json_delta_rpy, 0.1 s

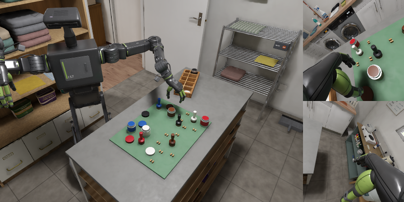R 411 -271 381, 0 0 -100, 100 0 0, 96, tips 15 -12 123, 21 106 124, 4 106 125, -13 107 122, -28 104 102. L 356 534 118, 0 0 -100, -72 -70 0, 67, tips 15 -6 124, 24 -88 125, 7 -88 125, -10 -40 66, -21 -39 60. Base. Camera 1272 53 908, -74 26 -62, 34 94 0

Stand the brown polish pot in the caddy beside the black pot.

{"left": {"position": {"x": 9.3, "y": -8.9, "z": -5.8}, "rotation": {"roll": 0.0, "pitch": 0.1, "yaw": -1.5}, "grip": 0.69}}
